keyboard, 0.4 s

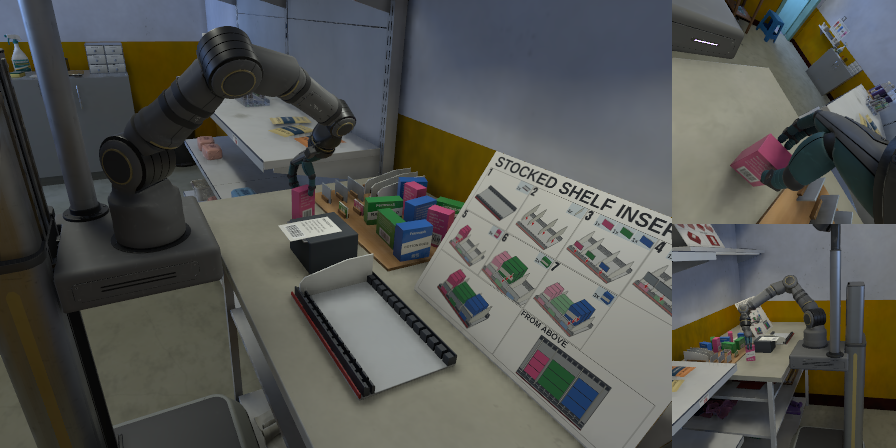R -72 410 1029, 1 100 -3, -72 3 69, 42, tips 13 12 104, 18 66 105, 4 66 105. Base. Camera 495, 1 44 90, 100 -3 0

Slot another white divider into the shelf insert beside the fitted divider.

> d29 r27 w25 i5 e3 l4 x7 thumb 0 6 0 index 0 -5 0 middle 0 -5 0
